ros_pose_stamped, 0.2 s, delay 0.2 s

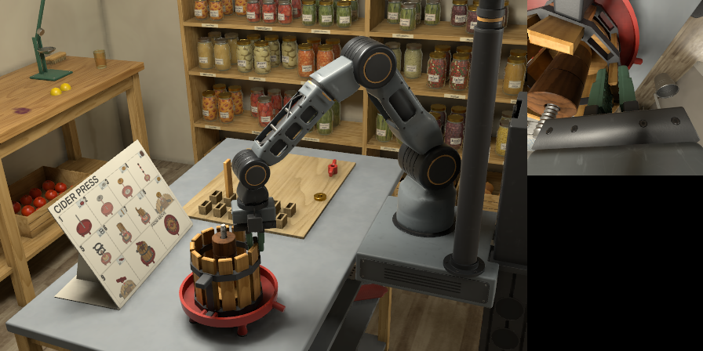R 385 302 185, 0 1 -100, -87 -49 0, 13. Base. Camera -177 1420 971, 39 -81 -44, -91 -41 -5
pose: {position: {x: 0.3849, y: 0.3022, z: 0.1849}, orientation: {x: -0.863, y: 0.505, z: 0.003, w: 0.002}}
gripper: {position: 0.0127}
base: {forward: 0.0000, left: 0.0000, turn_left: 0.000}

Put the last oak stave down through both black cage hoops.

pose: {position: {x: 0.3849, y: 0.3024, z: 0.1863}, orientation: {x: -0.863, y: 0.504, z: 0.004, w: 0.003}}
gripper: {position: 0.0243}
